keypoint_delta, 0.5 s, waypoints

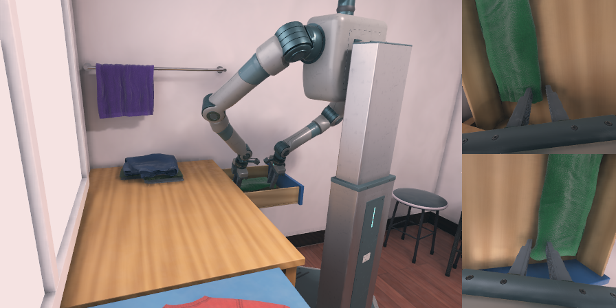R 250 667 1677, -14 92 37, -31 -40 86, 32. L 44 666 1605, -13 92 38, 30 40 -87, 32. Base. Camera 1335, 1 28 96, 100 -3 0

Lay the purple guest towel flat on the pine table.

R506496483503503493500501501 L507497484502502490499501499 B500500500
